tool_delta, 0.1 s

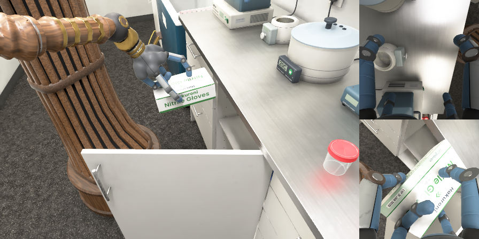R -65 485 753, 51 85 15, 27 0 -96, 115, tips 0 -55 181, 72 0 179, -2 79 182, 17 3 124. L 292 270 1069, 0 100 0, -55 0 -84, 195, tips 0 110 179, 110 0 179, 0 -110 179, -110 0 179. Camera 1422, -5 65 76, 100 8 0

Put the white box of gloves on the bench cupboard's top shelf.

R473488543499500502485t500517496i500500500m502477499r499500501 L501499501500500500500
